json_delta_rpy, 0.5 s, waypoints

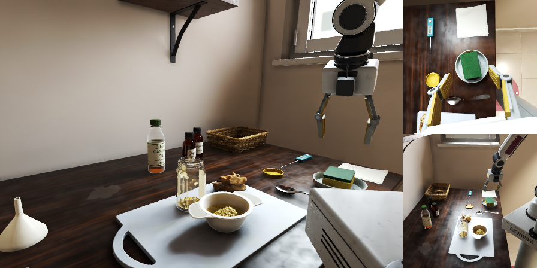R 401 29 160, 32 -21 -92, -55 -83 0, 88. Camera -208 343 275, 98 7 -21, 8 -100 2

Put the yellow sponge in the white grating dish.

{"arm": {"position": {"x": -9.5, "y": 5.7, "z": 17.9}, "rotation": {"roll": 0.2, "pitch": 0.6, "yaw": 0.5}}}
